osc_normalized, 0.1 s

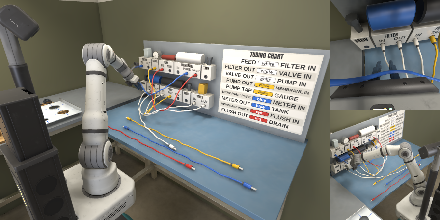R 606 330 125, 60 -3 -80, -7 -100 -1, 22. Camera -255 -664 531, 68 61 -40, 66 -75 -2

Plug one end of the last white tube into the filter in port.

[-0.170, -0.008, 0.021, -0.005, 0.006, -0.059, 0.60]
